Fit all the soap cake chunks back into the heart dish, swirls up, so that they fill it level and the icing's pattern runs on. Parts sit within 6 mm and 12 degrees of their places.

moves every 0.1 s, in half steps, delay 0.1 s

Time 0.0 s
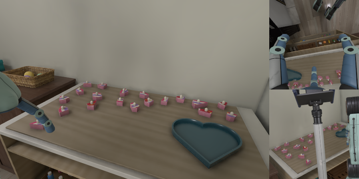C524 R442554302500600500453500588142t500418647i571541647m429541647e369462265

hold
R511500509502514498500
R527500524502538496500
R543500540505562495500
R556500551509582493500
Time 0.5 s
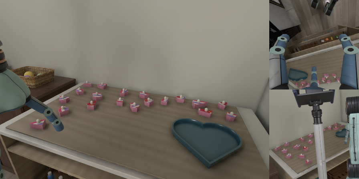C524 R446554306502600501471499596142t500418647i571541647m429541647e371463266

R563500558513590492500
R565502561515594492500
R567502561519596494500
R567500561521594495500
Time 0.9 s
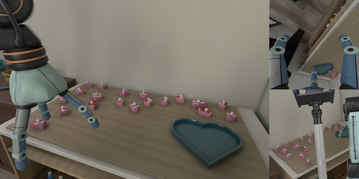C524 R462555321511599508546488588142t500418647i571541647m429541647e383467273

R565500559521594497500
R567500561522594499500
R567500561526594499500
R565500561528592500500
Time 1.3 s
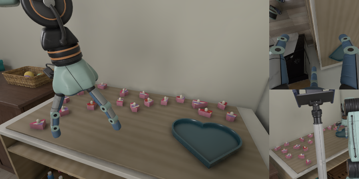C524 R475555333518598512588479542142t500418647i571541647m429541647e391470279

R565500561530592502500
R565500559530590504500
R567500559532588504500
R567500561536588504500
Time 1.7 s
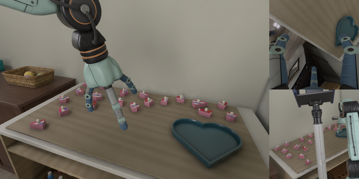C524 R491554348526595519591482462142t500418647i571541647m429541647e403480288

R567500561537588507500
R567502561539590509500
R565506559539586511500
R562512554539580511500
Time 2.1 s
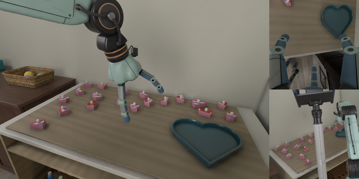C524 R505555361533591525547506412142t500418647i571541647m429541647e413491296

R549522542532562506500
R532534530522540503500
R516530516510522499500
R507518507504510499500
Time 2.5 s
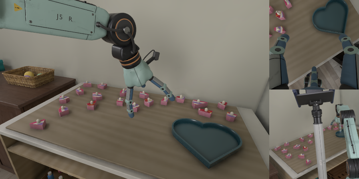C524 R513561368539588527515523404142t500418647i571541647m429541647e418499301

R504506502502504500500
hold
hold
hold
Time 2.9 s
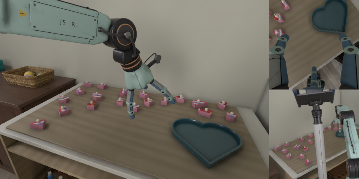C524 R514562369539588527513524404142t500418647i571541647m429541647e419499301

B501500501
B504497507
B511493517
B519488529
B527484541
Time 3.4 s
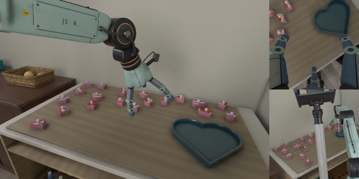C524 R513561375538588529518524405142t500418647i571541647m429541647e422499303

B534481551
B540478559
B544476565
B548474572
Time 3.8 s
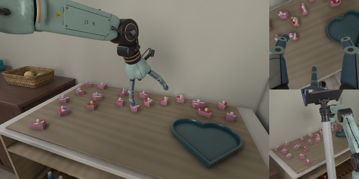C524 R511562396533588534532524408142t500418647i571541647m429541647e430499310

B550473576
B551473576
B552473578
B551473576
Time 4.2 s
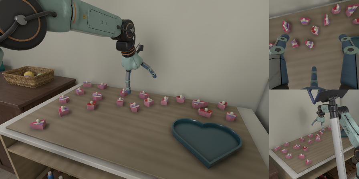C524 R500562431523588542554524420142t500418647i571541647m429541647e445499329

B548474572
B543476565
B539478559
B532482549
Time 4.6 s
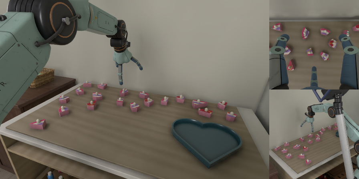C524 R486562456514588545569524432142t500418647i571541647m429541647e452499344

B526485541
B519489529
B512493518
hold
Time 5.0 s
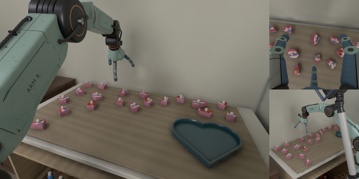C524 R477562467509588546576524439142t500418647i571541647m429541647e454499352

hold
R493498495500498500500 B500500500
R471500490496486500500
R440502480492472499500
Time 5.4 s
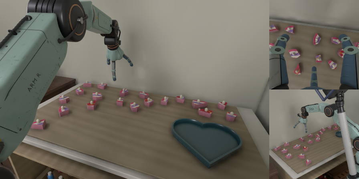C524 R475562466509588546577524441142t500418647i571541647m429541647e454499352

R409500468493460495500
R386498460491450495500
R378500457491444495500
R374502456492442497500
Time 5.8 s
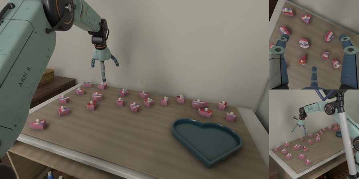C524 R454562459498591542593517468142t500418647i571541647m429541647e449492347

R374500456496442500500
R376500456500442500500
R384500459502446500500
R394502462502450502500
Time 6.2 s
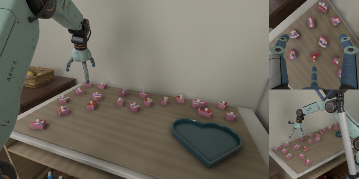C524 R427562449483591537598515509142t500418647i571541647m429541647e442486341

R415502471503458510500
R442502481502470518500
R467502490500482516500
R486502496499490510500
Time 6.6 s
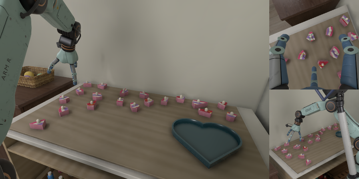C524 R410562442467589532591521536142t500418647i571541647m429541647e439483339

R496500500500496504500
R500500500
hold
hold
R534500498497514490500
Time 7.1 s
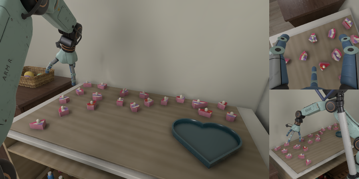C524 R409562442464588531589524539142t500418647i571541647m429541647e440484339

R573500497496530481500
R607498497494540487500
R631498498493546495500
R641500498494548497500
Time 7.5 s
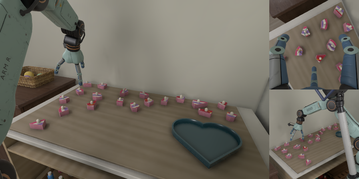C524 R423562442477591534596517520142t500418647i571541647m429541647e442482337

R641500498496550498500
R641498498496552498500
R645500498499552496500
R645500498502552496500
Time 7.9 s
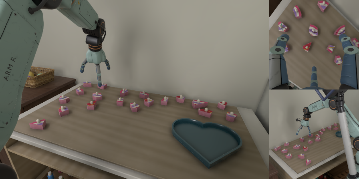C524 R458562442493593536596516478142t500418647i571541647m429541647e451482336

R643500498504552497500
R644500496506550497500
R645500498508550497500
R635500499510548497500
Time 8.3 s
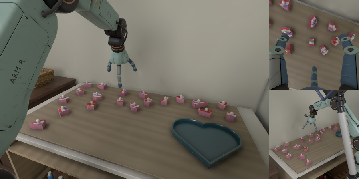C524 R487562442506592539584516448142t500418647i571541647m429541647e457484337

R625500498510546497500
R601500499510534499500
R571502499510524501500
R544500500508514501500
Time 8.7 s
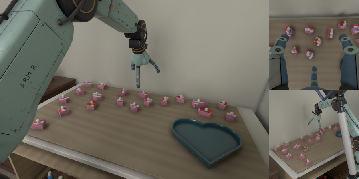C524 R516562442520589542562522425142t500418647i571541647m429541647e466489339

R518500500504506500500
R506500501
hold
hold
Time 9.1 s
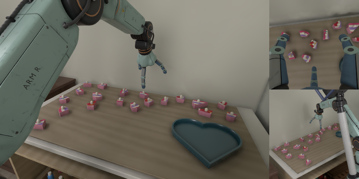C524 R520562442521588543558524422142t500418647i571541647m429541647e467489339

hold
R527500481497498494500
R557500463491494489500
R583498446489492489500
R601500436489490489500
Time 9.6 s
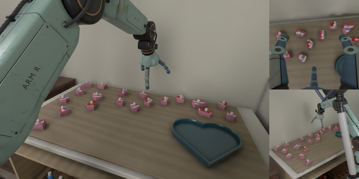C524 R526562438524588541561520423142t500418647i571541647m429541647e469489338

R610500429489488491500
R610500427489486495500
R612500425488486497500
R610500427490486499500
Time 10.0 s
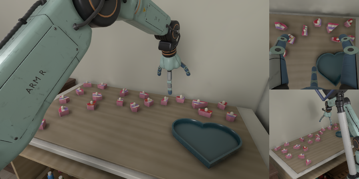C524 R549562423526589536568509428142t500418647i571541647m429541647e478491334

R605500431494486501500
R597500438498486504500
R577500451510486513500
R557502463524486521500
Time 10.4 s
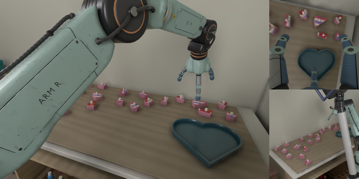C524 R574562407520591535577508436142t500418647i571541647m429541647e496501330

R535500478522490517500
R515500490511494507500
R504500499504498502500
hold
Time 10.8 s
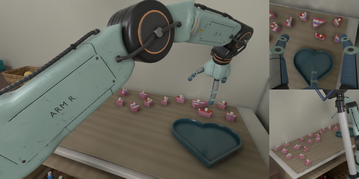C524 R580562403508588547579523443142t500418647i571541647m429541647e502505327

R500500500
hold
hold
hold
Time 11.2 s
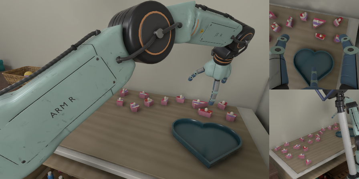C524 R580562403507588547579524444142t500418647i571541647m429541647e502505326

R498502502483528488500
R496500503470556478500
R491496505484572482500
R498498504505574493500
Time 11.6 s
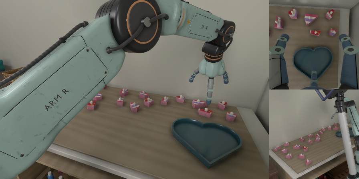C524 R580562403526591532562509422142t500418647i571541647m429541647e496501329

R500500498518560502500
R500502500521540509500
R500500500517524506500
R500500500508510503500
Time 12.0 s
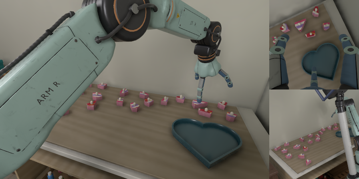C524 R581562403536588531527522406142t500418647i571541647m429541647e491496330

hold
R500502500500500500500
hold
hold
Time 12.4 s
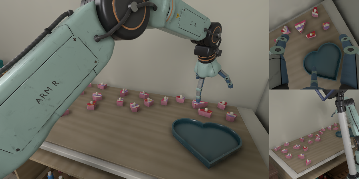C524 R580562403536588532524524406142t500418647i571541647m429541647e490495329

hold
R468498510490490497500
R435496522483478494500
R403496534482464496500
R384498540486454502500
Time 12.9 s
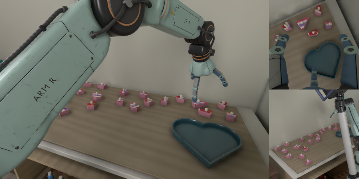C524 R574562405536589529532517407142t500418647i571541647m429541647e486493330

R376498543491450507500
R378500541493450507500
R374500543495446505500
R372500542497446506500
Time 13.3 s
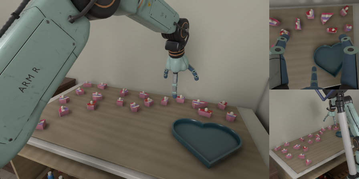C524 R547562414524592532563511423142t500418647i571541647m429541647e476486330

R374500543500446504500
R376500543501446504500
R380500541502450502500
R393500537504456500500
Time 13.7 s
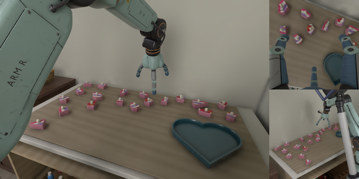C524 R516562424506592538590511458142t500418647i571541647m429541647e466481329

R414502529511462511500
R441500521515470522500
R468500512512480518500
R487500506507490511500
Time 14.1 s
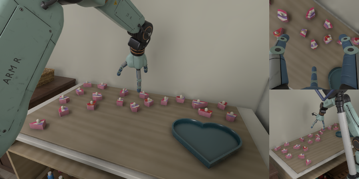C524 R499562429490589544596519482142t500418647i571541647m429541647e464480329

R496500501
hold
hold
R500500500
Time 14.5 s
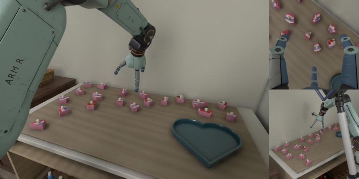C524 R497562430484588545596524487142t500418647i571541647m429541647e465481330

R500500502
hold
hold
R498500500
hold
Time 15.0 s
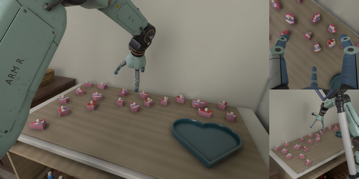C524 R497562430484588546596524487142t500418647i571541647m429541647e465481330

hold
hold
R522500483489508493500t500512500i490494500m510494500
R545498463479516487500
R568498444480520499500t500511499i491495499m509495499
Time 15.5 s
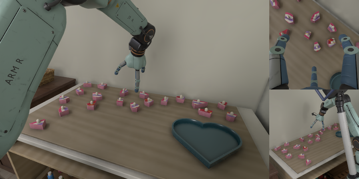C524 R500562428489590541596520482134t500425647i565537647m435537647e465481329

R585500430482524514500t500507499i491495499m509495499
R594500423482528514500t500506500i490495500m510494500
R592500425479528505500t500505500i489494500m511494500
R588500424476528501500t500506500i489494500m511494500
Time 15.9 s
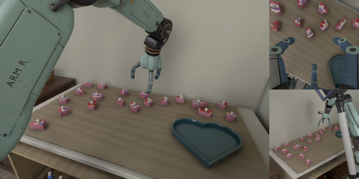C524 R516562414489594532591523464112t500434646i555532646m445532646e470482328

R592500423474530499500t500507500i490494500m510494500
R594498423474530499500t500508500i490494500m510494500
R592500423474530497500t500508500i496497500m504497500
R590506425476530495500t500509500i496498500m504498500
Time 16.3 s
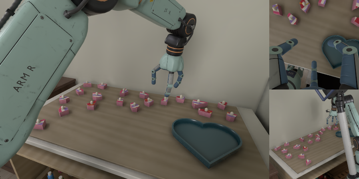C524 R539562395495599514578513439085t500444646i541524647m459524647e481487327

R585518430479528493500t500509500i498499500
R565552448482520496500t500500501i495497500m505497500
R538588470490512497500t500508499i486492497m514492497
R516606488t500504499i496498499m504498499
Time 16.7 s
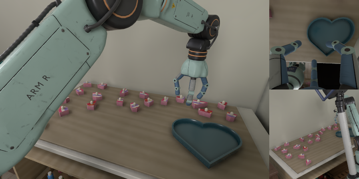C524 R555567382499600502567502426076t500452647i539522647m461522647e488492327

R502606498t500514498i490494498m510494498
R500586502t500500501i508504502m492504502
R500562500t500497501
R500536500
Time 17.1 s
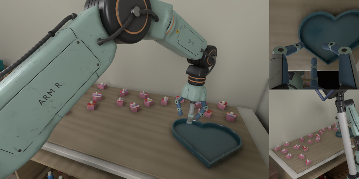C524 R557591381500600500565500424061t500459646i533519646m467519646e492499331

R498516500
R498506500
hold
hold
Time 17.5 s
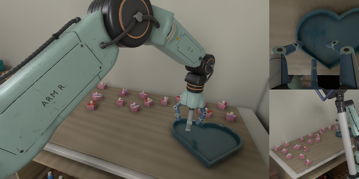C524 R557594381500600500565500424073t500455647i538522647m462522647e493499331

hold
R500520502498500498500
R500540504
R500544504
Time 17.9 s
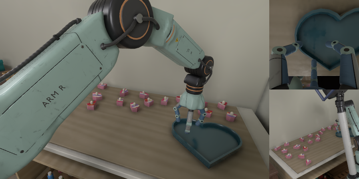C524 R556597381501600500565499424073t500455647i539522647m462522647e493500332

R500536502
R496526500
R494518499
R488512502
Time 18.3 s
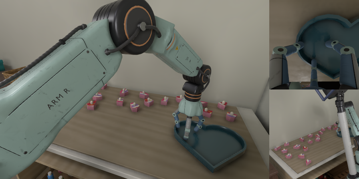C524 R557604381501600500565500424068t500462645i539522647m462522647e494503333

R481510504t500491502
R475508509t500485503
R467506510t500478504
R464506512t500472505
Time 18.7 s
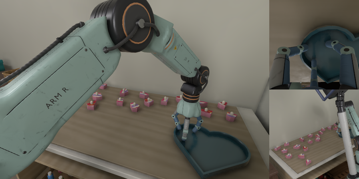C524 R554604381501600500565500424060t500474642i539522647m462522647e493502333

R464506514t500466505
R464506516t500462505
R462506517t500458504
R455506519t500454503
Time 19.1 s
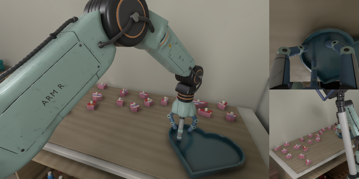C524 R548604382501600500565500424065t500467645i539522647m462522647e489498333

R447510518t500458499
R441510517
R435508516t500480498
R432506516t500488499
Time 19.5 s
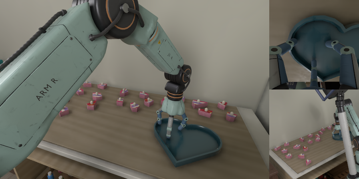C524 R537604385501600501565500424085t500437646i539522647m462522647e484494334

R430506515t500495500
R430504515t500498500
R432504516t500506501i490494498m510494498
R436502514t500523499i477487493m521487493
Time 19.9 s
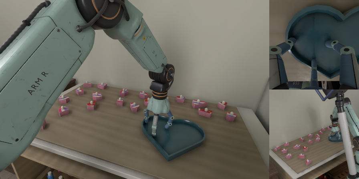C524 R523605388501600500565499424078t500443647i537521647m464521647e477490335

R432502514t500530496i468482487m531482487
R432502512500498500500t500504500i509506502m490506502
R432500512
R430500513t500481504
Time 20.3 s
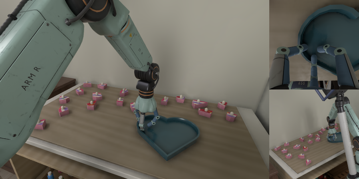C524 R511605390502600500565499424038t500471643i522513644m478513643e472488335

R430502515t500479503m485507502
R430504513t500480502i504502500m488504501
R430502513t500480502m488503501
R430502513t500479502m487504501
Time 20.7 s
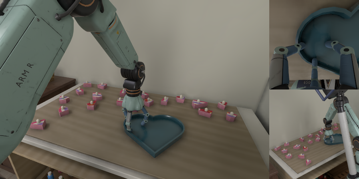C524 R498605393502600500566499425063t500463645i538522647m468521646e466485335

R434504514t500479501m486504501
R446504511t500479501m486504501
R461504507t500481500
R467504506m489504500
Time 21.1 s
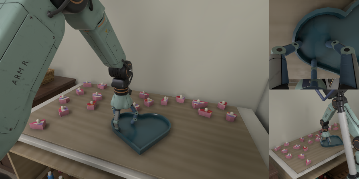C524 R486605395501600500566499425074t500453647i539523647m461521647e460484335

R471504506t500487500
R483502504m490506500
R496498500t500488500
R502482498t500490500
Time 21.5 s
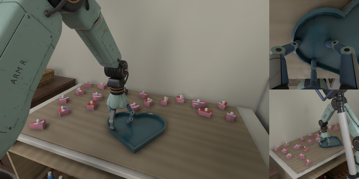C524 R483605395501600500566499425078t500450647i539523647m460522646e459483335

R502466498m492505501
R502454498t500496500m497503501
R502454500t500506500m506498500
R502470500t500511500m508496500
